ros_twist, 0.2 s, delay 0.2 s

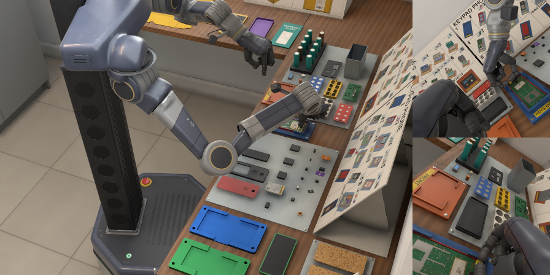R 540 -12 783, -12 7 -99, 43 90 1, 0, tips 18 36 106, 19 54 108, 6 43 69, -10 41 61, -21 40 55. L 409 116 879, 27 -13 -95, -86 42 -30, 0, tips 21 -44 81, 17 -47 124, 6 -44 74, -10 -40 66, -22 -38 59. Base. Camera 439 -1351 1992, -11 72 -69, 99 10 -6

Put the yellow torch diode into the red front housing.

right_twist: {linear: {x: 0.005, y: 0.004, z: -0.019}, angular: {x: 0.00, y: -0.04, z: 0.32}}
right_gripper: {position: 0.000}
right_thumb: {thumb_x: 0.000, thumb_y: 0.000, thumb_z: 0.000}
right_index: {index_x: 0.000, index_y: 0.000, index_z: 0.000}
right_middle: {middle_x: 0.000, middle_y: 0.000, middle_z: 0.000}
right_ring: {ring_x: 0.000, ring_y: 0.000, ring_z: 0.000}
right_little: {little_x: 0.000, little_y: 0.000, little_z: 0.000}
left_twist: {linear: {x: 0.000, y: 0.000, z: 0.000}, angular: {x: 0.00, y: 0.00, z: 0.00}}
left_gripper: {position: 0.000}
left_thumb: {thumb_x: 0.000, thumb_y: 0.000, thumb_z: 0.000}
left_index: {index_x: 0.000, index_y: 0.000, index_z: 0.000}
left_middle: {middle_x: 0.000, middle_y: 0.000, middle_z: 0.000}
left_ring: {ring_x: 0.000, ring_y: 0.000, ring_z: 0.000}
left_little: {little_x: 0.000, little_y: 0.000, little_z: 0.000}
cmd_vel: {linear: {x: 0.000, y: 0.000}, angular: {z: 0.00}}
